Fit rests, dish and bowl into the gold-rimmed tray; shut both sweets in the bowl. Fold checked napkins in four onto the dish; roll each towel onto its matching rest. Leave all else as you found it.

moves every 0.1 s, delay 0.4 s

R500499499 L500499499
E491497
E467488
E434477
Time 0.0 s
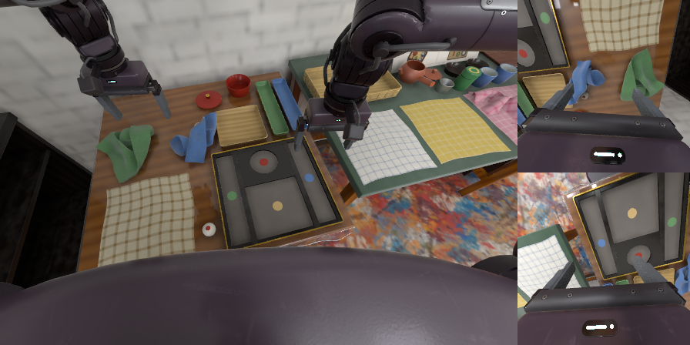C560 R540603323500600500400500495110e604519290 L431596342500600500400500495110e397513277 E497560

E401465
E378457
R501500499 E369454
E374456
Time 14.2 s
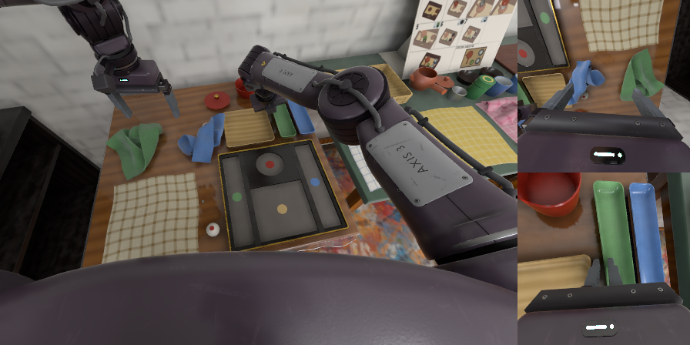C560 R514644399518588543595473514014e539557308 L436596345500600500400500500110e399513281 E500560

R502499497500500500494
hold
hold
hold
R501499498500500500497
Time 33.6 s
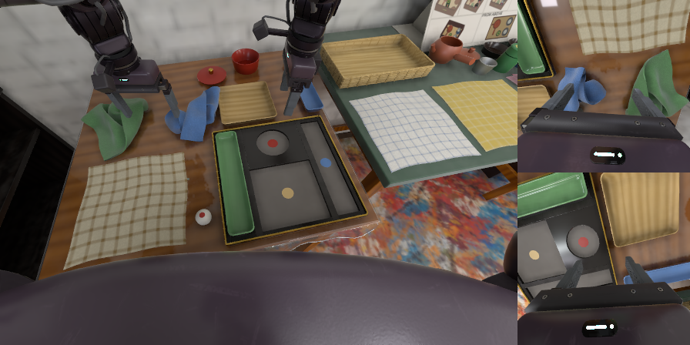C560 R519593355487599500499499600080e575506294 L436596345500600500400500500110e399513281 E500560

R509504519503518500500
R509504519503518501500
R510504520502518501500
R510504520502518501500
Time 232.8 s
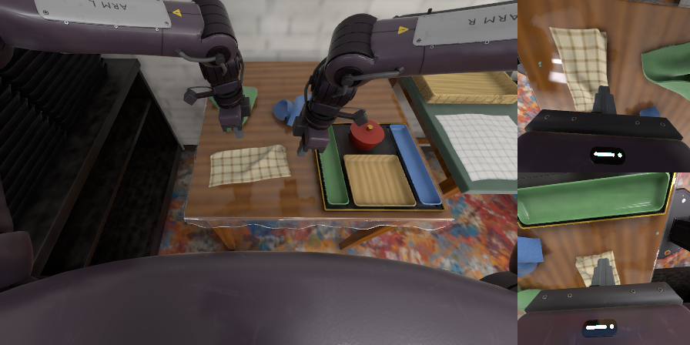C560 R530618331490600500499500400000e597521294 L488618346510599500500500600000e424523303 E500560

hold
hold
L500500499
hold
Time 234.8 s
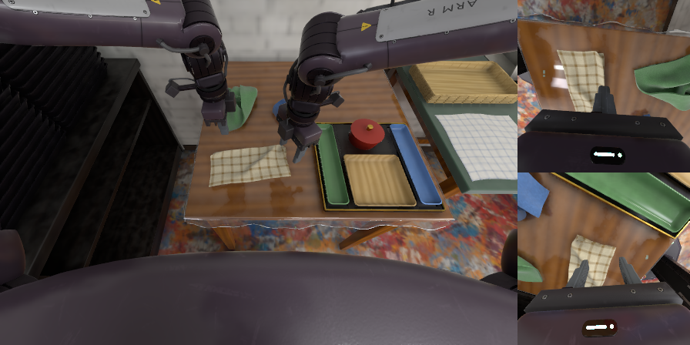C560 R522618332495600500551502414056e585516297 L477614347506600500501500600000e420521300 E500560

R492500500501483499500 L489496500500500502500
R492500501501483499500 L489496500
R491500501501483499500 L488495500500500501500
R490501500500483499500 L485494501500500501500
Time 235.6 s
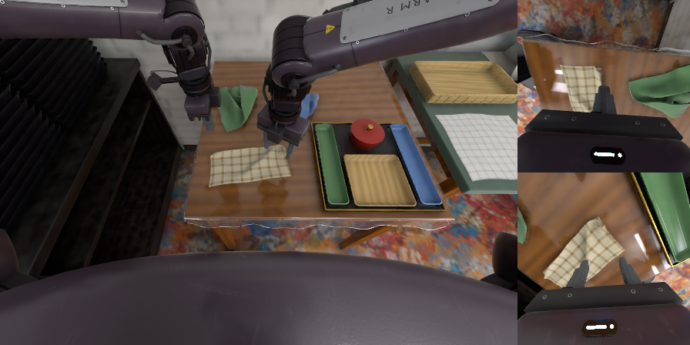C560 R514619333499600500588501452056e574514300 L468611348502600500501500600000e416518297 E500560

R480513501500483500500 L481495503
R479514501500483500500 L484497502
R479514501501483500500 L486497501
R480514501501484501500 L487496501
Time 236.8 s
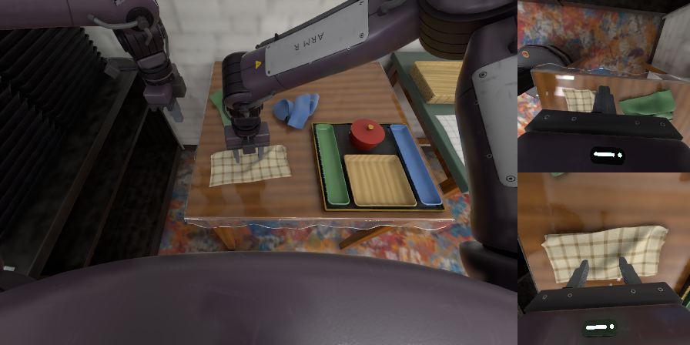C560 R494631335500600500599500514056e551519304 L447607351500600500501500600000e408516291 E500560

hold
hold
L502499499
R501499499500499500500
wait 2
R501502499
R501504499
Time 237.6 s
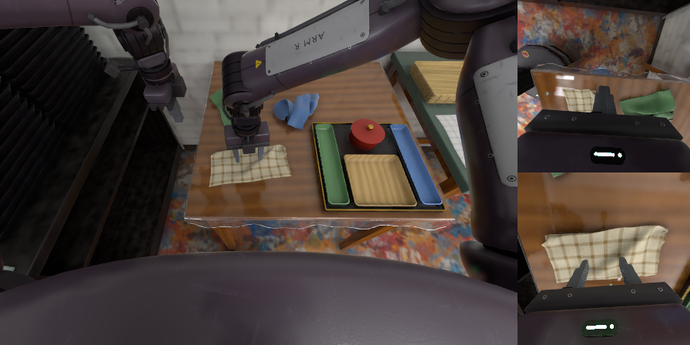C560 R494631335500600500599500514056e551519304 L448606351500600500501500600000e408515291 E500560

R501506499
R501508499
R501509499e495505502
R500509499
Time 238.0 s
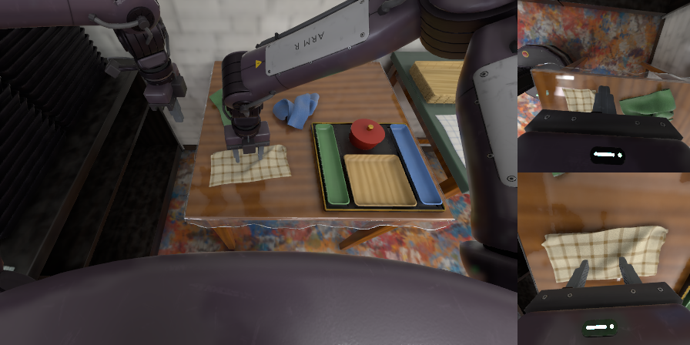C560 R494632335500600500599500515056e551519304 L448606351500600500501500600000e408515291 E500560

R500506499 L500499499
R501504499e502508503
hold
hold
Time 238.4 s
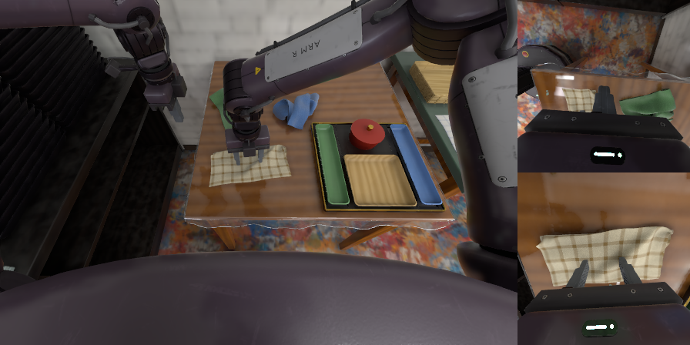C560 R494635335500600500599500515056e550521305 L448607351500600500501500600000e408515291 E500560

hold
L501499499
hold
R501501499
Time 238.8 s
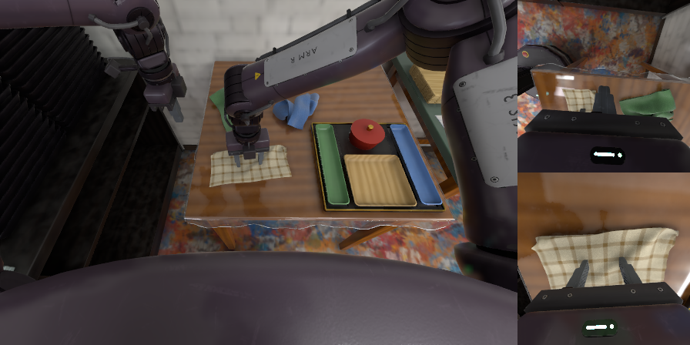C560 R495638335500600500599500514056e550524306 L448607351500600500501500600000e408515291 E500560

R501502499
R501503499
R501502499
R500502499
hold
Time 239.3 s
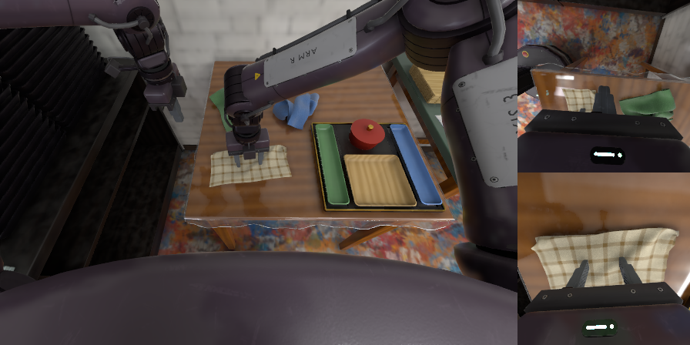C560 R494638335500600500599500515056e550524306 L448607351500600500501500600000e408515291 E500560

R501502499
hold
R501503499
hold
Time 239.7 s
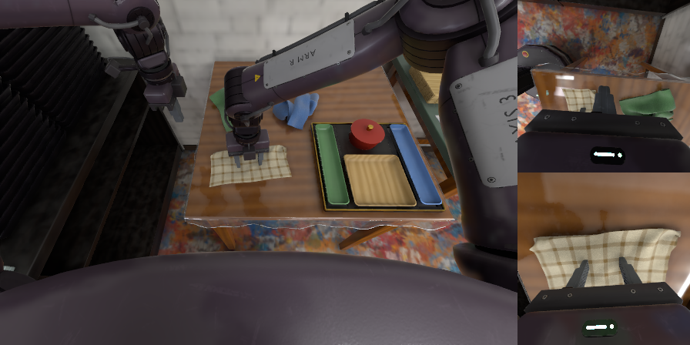C560 R494639335500600500599500515056e549524306 L448606351500600500501500600000e408515291 E500560

R501502499
hold
hold
R501502499500500500495
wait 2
R501502499500500500495
hold
R501502499500500500495
hold
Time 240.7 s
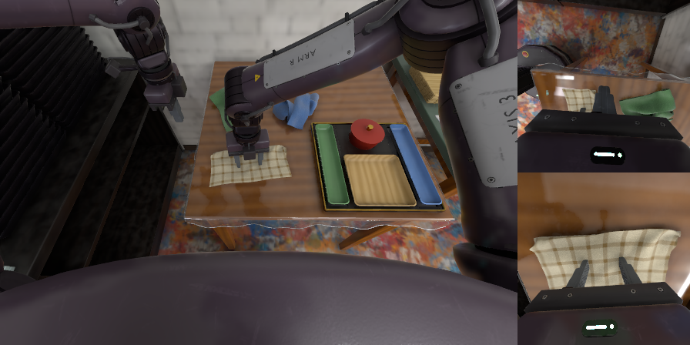C560 R494639335500600500599500515052e549524306 L448607351500600500501500600000e408515291 E500560

R501502499501500500495
hold
R501502498500500500497
hold
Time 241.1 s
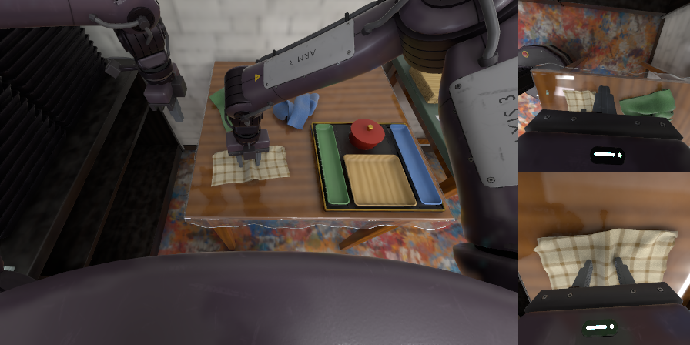C560 R494639335500600500599500514042e549524306 L448607351500600500501500600000e408515291 E500560

hold
hold
R502503498
hold
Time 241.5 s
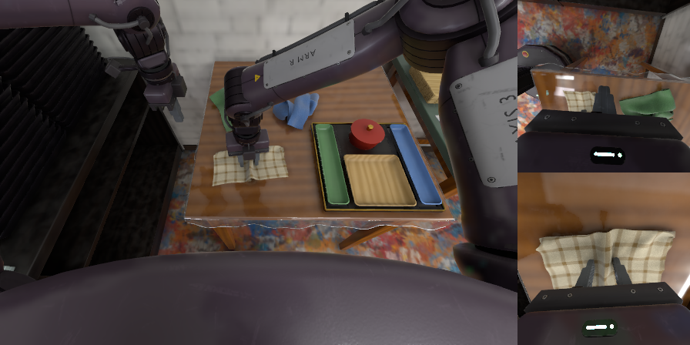C560 R494639335500600501599500514034e549524306 L448607351500600500501500600000e408515291 E500560

hold
R502503498500500500495
hold
R501502498
hold
R501502499500500500495
hold
R501503499500500500495
hold
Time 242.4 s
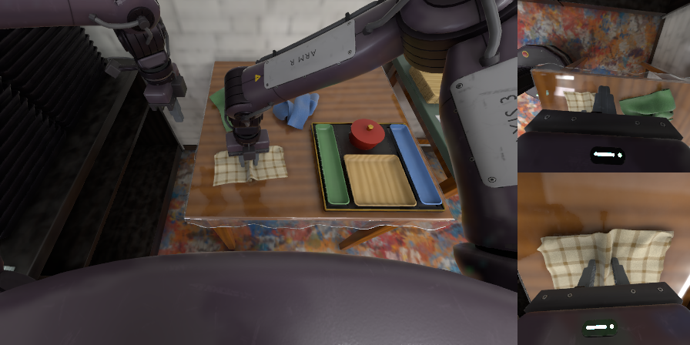C560 R494639335500600501599500514030e550524306 L448607351500600500501500600000e408515291 E500560

R502502498500500500496
hold
hold
R501503499
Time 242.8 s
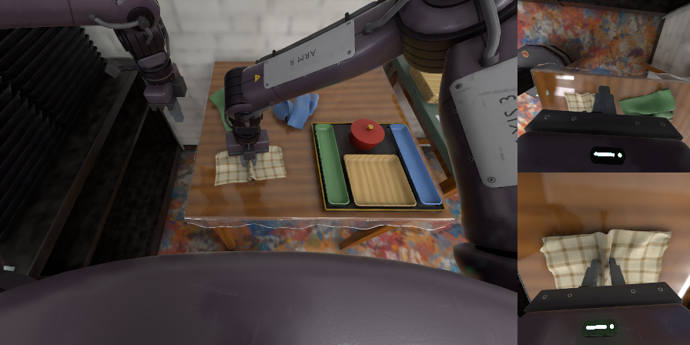C560 R494639336500600501599500514021e550524306 L448606351500600500501500600000e408515291 E500560

hold
R501502498
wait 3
R501502499500500500495
hold
hold
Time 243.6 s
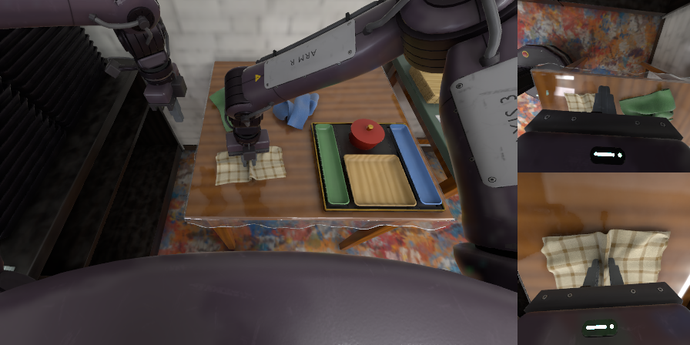C560 R494639335500600501599500514017e550524306 L448607351500600500501500600000e408515291 E500560

R501502498500500500496
hold
R500503499500500500497
hold
R501502498500500500497
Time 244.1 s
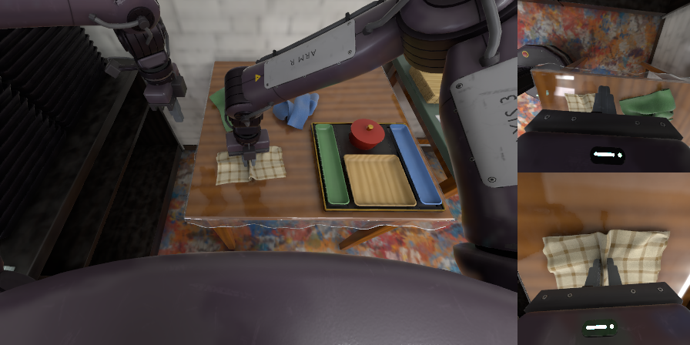C560 R494639335500600501599500514009e550524306 L448606351500600500501500600000e408515291 E500560

hold
hold
hold
hold
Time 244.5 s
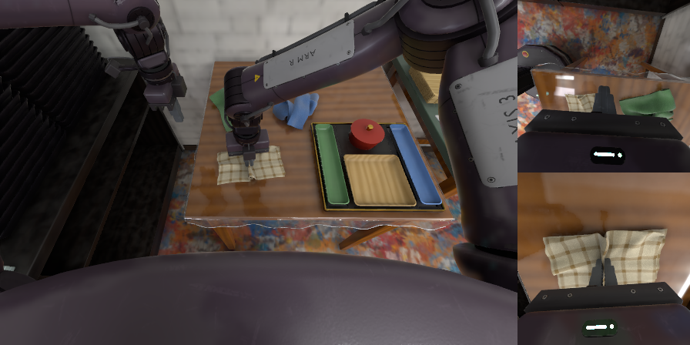C560 R494639336500600501599500514002e549524307 L448606351500600500501500600000e408515291 E500560

R501502499499500500505
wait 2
R501503499
hold
R501502498
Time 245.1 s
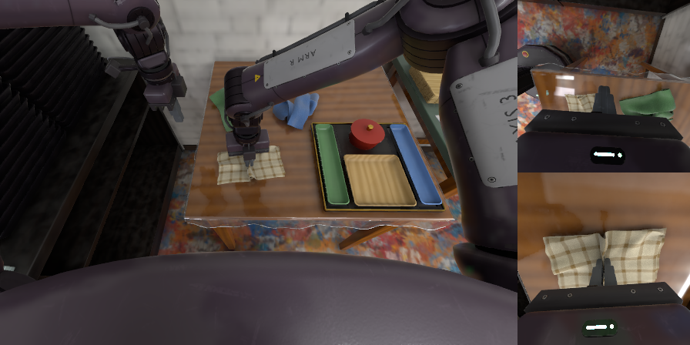C560 R494639335500600500599500514002e550524306 L448607351500600500501500600000e408515291 E500560

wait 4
R501497499
R501495499
R501490499
R501486498
R501484499
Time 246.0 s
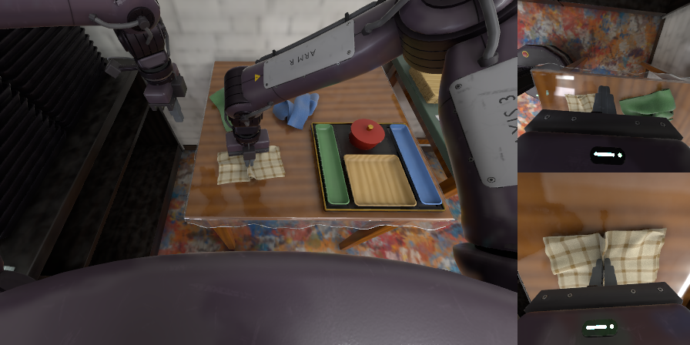C560 R494639335500600500599500514002e550525306 L448607351500600500501500600000e408515291 E500560

R501484499
R501484499
R501484499
R501484499
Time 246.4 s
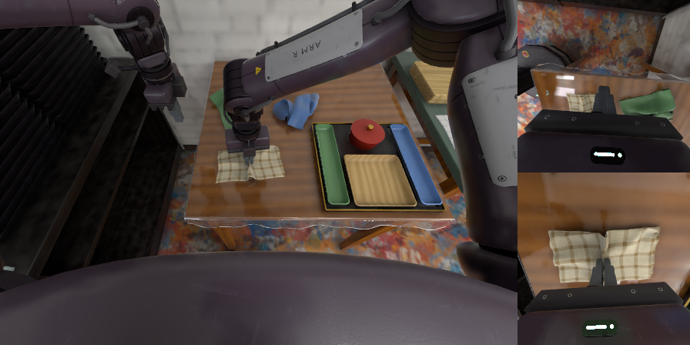C560 R494634335500600500599500514002e551522305 L448606351500600500501500600000e408515291 E500560

R501485499
R501484499
R501484499
R501484499
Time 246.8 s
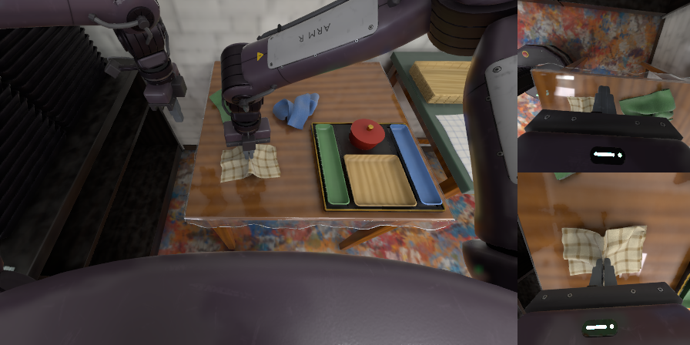C560 R495627335500600500599500514002e552518304 L448606351500600500501500600000e408515291 E500560

R501485499
R501485499
R501484499
R501484499
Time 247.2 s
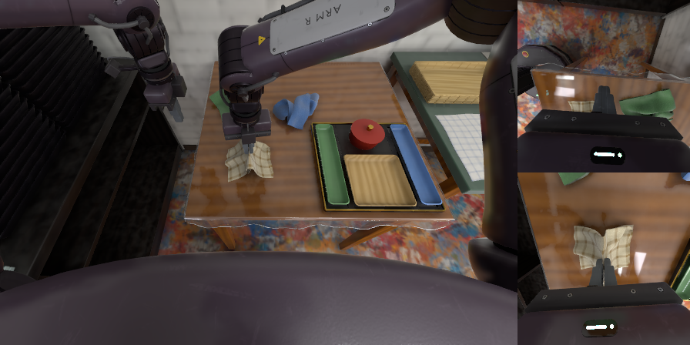C560 R495620335500600500599500514002e554514302 L448607351500600500501500600000e408515291 E500560

R501484499
R501485499e500491494
R501485499
R501488499500499500500
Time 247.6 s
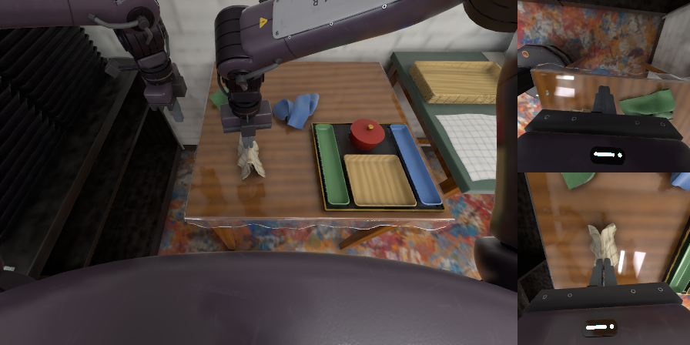C560 R495614335500600500599500514002e555511300 L448607351500600500501500600000e408515291 E500560

R501491500
hold
hold
hold
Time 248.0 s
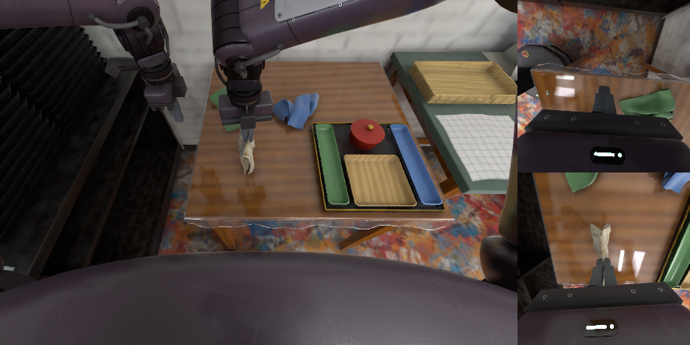C560 R495607335500600500599500514002e555507298 L448607351500600500501500600000e408515291 E500560

hold
hold
hold
hold
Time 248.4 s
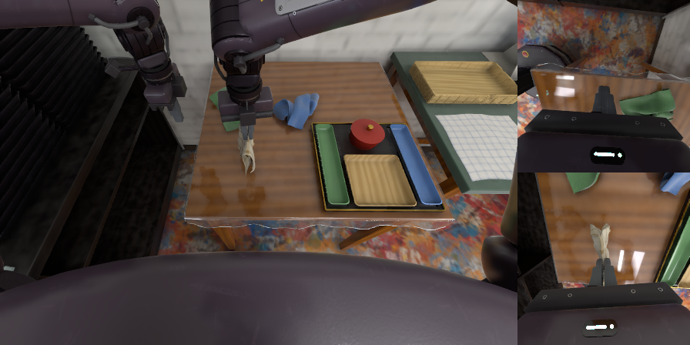C560 R495606335500600500599500515002e555506297 L448607351500600500501500600000e408515291 E500560

hold
hold
hold
hold
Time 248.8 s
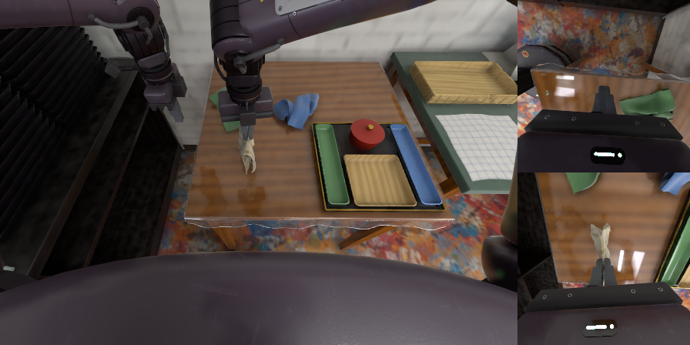C560 R495606335500600500599500515002e555506297 L448607351500600500501500600000e408515291 E500560

hold
hold
hold
R507499497
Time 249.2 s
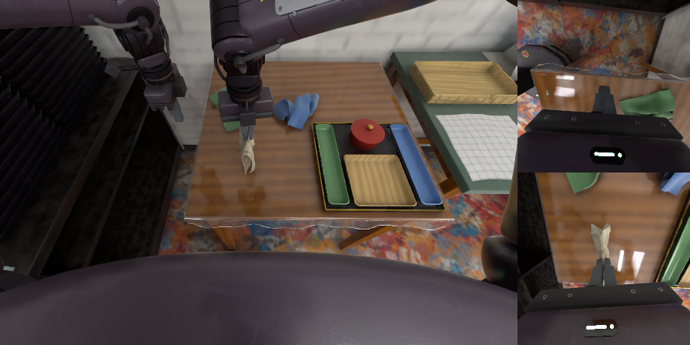C560 R495606335500600500599500515002e555506297 L448607351500600500501500600000e408515291 E500560

R514499496500501501500
R520498495500502501500
R524497495500502500500
R526497495
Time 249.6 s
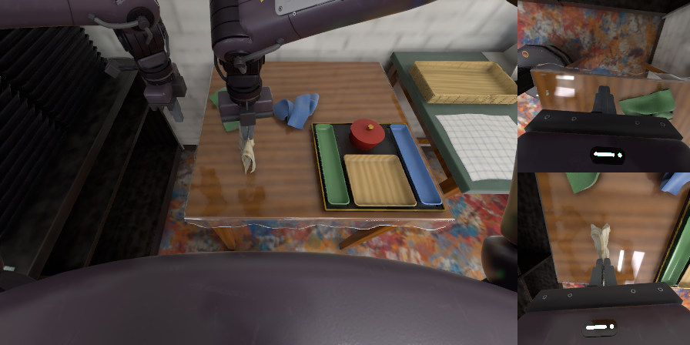C560 R495606335500600500599500515002e555506297 L448607351500600500501500600000e408515291 E500560

R525497494500501500500
R525498494500502500500
R526498494
R526497494500502499500
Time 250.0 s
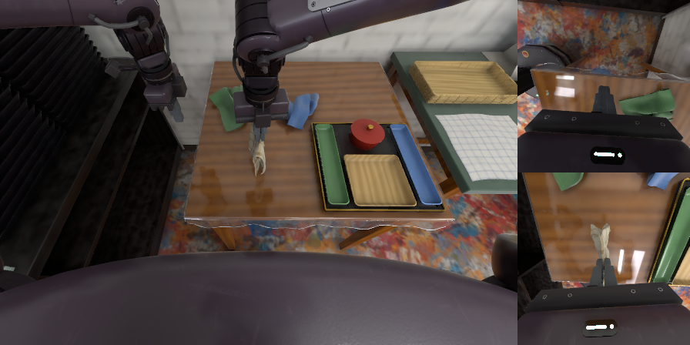C560 R504605333499600500599501513002e563505296 L448606351500600500501500600000e408515291 E500560

R526497494e517496492
R525498494500502500500e518497491
R525499494
R525499494500501500500e522505494
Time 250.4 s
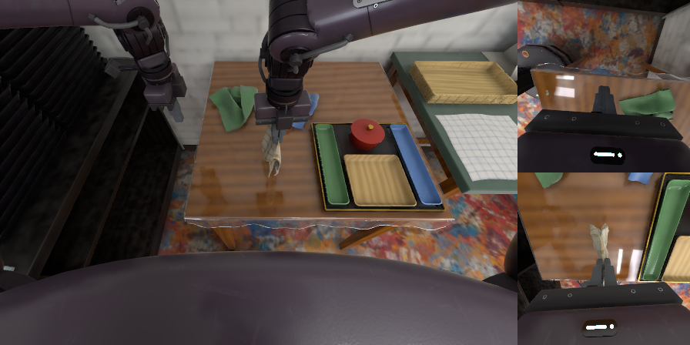C560 R515605331499600500599500511002e573504293 L448607351500600500501500600000e408515291 E500560

R525499495500502500500e524509496
R525500494e523508495
R525500494500501500500e522509494
R525499494500501500500e523511494
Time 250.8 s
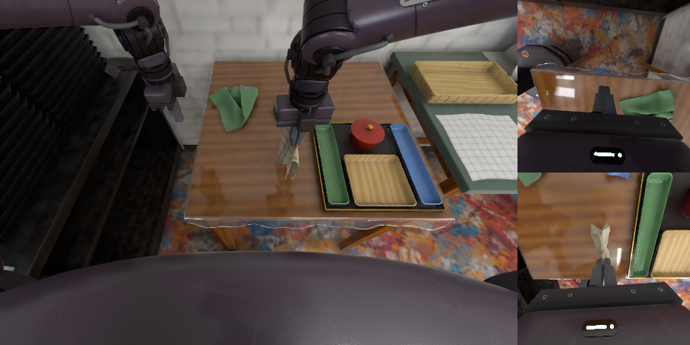C560 R526604329500600500600500508002e582502289 L448606351500600500501500600000e408515291 E500560

R525500493500502499500e521509492
R525500494
R524501493500501500500
R525501493
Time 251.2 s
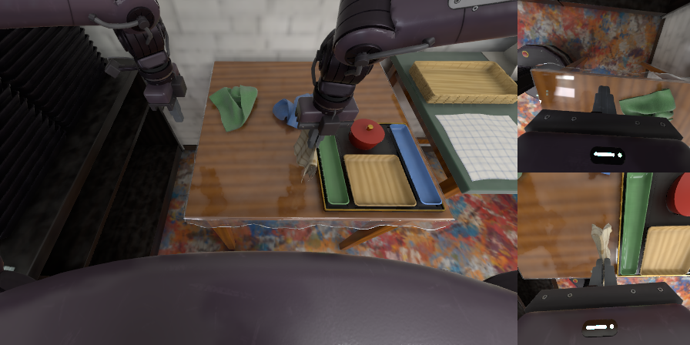C560 R537604327499600500600501506002e593506286 L448606351500600500501500600000e408515291 E500560

R525501493500501500500
R524501494500502500500
R524502493
R524502493500501499500e513504487
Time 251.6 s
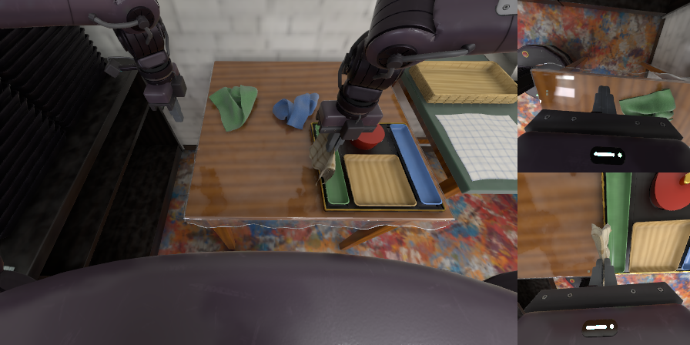C560 R547604324499600500600501504002e602509281 L448606351500600500501500600000e408515291 E500560

R525501494500502499500e512504487
R524501494e514506486
R523502493500501500500e513508487
R519501494
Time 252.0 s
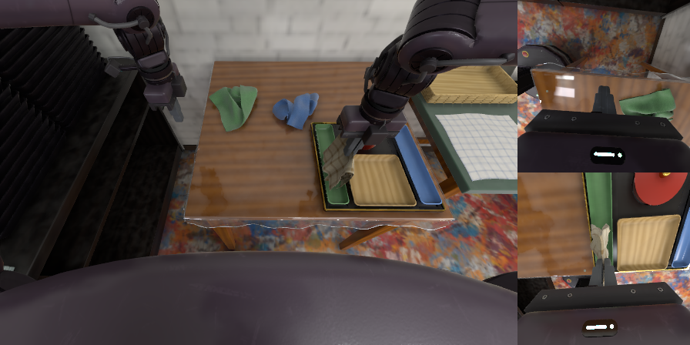C560 R558605322499600500600501502002e610512274 L447606351500600500501500600000e407515291 E500560

R513500496
hold
R501500499
hold
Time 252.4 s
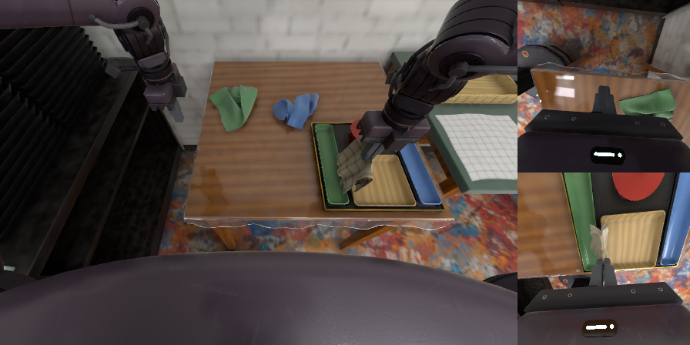C560 R569607320499600500600501500002e617515267 L447607351500600500501500600000e407516291 E500560

R500499499500501500500
hold
hold
hold
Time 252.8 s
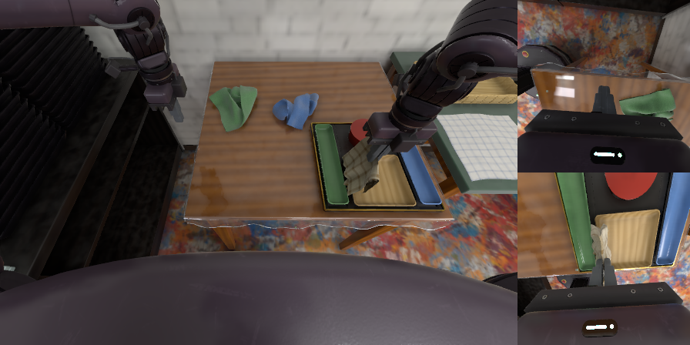C560 R571607319500600500600500500002e619517265 L447607351500600500501500600000e407516291 E500560

hold
hold
R499499499
hold
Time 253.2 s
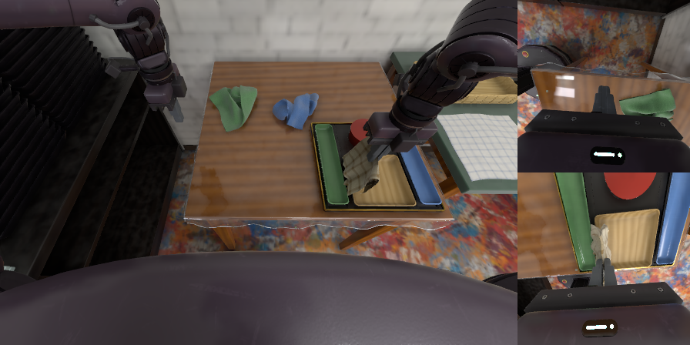C560 R571607319500600500600500499002e619517265 L447607351500600500501500600000e407516291 E500560

R499499499
hold
hold
hold
